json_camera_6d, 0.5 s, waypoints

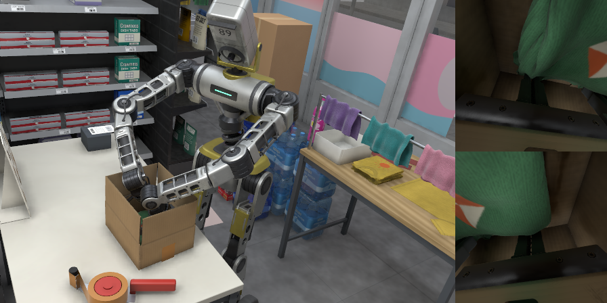R -252 231 1508, 27 66 70, -64 -42 65, 4. L -180 281 1425, 28 67 69, -61 -43 67, 4. Base. Camera 956, 12 -88 -46
{"right": {"position": [-0.252, 0.231, 1.508], "rotation": [-0.721, 0.621, -0.308, -0.637, -0.419, 0.647], "gripper": 0.004}, "left": {"position": [-0.180, 0.281, 1.425], "rotation": [-0.743, 0.602, -0.291, -0.609, -0.431, 0.666], "gripper": 0.004}, "base": [0.000, 0.000, 0.000]}

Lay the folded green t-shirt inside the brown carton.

{"right": {"position": [-0.247, 0.200, 1.492], "rotation": [-0.710, 0.644, -0.287, -0.635, -0.408, 0.655], "gripper": 0.006}, "left": {"position": [-0.176, 0.249, 1.413], "rotation": [-0.740, 0.624, -0.253, -0.604, -0.448, 0.659], "gripper": 0.005}, "base": [0.000, 0.000, 0.000]}
